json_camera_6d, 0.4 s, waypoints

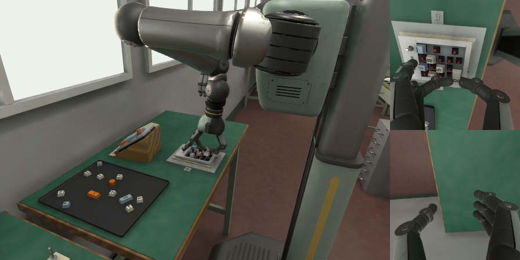R 67 -195 1174, -2 91 41, -38 38 -84, 72, tips 0 -45 145, 23 44 147, 0 44 147, -23 44 147. L 45 80 863, -12 89 43, 92 27 -30, 9, tips 0 16 129, 23 -77 145, 0 -11 130, -23 -83 143. Base. Camera 479, 3 -91 -41
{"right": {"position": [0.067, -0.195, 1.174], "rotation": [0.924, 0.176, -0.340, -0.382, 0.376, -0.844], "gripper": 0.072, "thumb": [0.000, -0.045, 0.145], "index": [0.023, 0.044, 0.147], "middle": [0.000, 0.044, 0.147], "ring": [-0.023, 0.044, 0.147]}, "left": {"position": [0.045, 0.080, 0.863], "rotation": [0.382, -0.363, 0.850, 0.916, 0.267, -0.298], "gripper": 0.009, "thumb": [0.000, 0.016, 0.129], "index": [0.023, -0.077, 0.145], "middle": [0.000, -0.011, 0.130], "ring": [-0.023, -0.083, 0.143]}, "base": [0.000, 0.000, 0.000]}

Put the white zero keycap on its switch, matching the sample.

{"right": {"position": [0.067, -0.195, 1.174], "rotation": [0.924, 0.176, -0.340, -0.382, 0.376, -0.844], "gripper": 0.072, "thumb": [0.000, -0.045, 0.145], "index": [0.023, 0.044, 0.147], "middle": [0.000, 0.045, 0.146], "ring": [-0.023, 0.045, 0.148]}, "left": {"position": [0.046, 0.089, 0.866], "rotation": [0.380, -0.363, 0.851, 0.917, 0.267, -0.296], "gripper": 0.000, "thumb": [0.000, 0.012, 0.127], "index": [0.023, -0.078, 0.145], "middle": [0.000, -0.005, 0.128], "ring": [-0.023, -0.088, 0.140]}, "base": [0.000, 0.000, 0.000]}
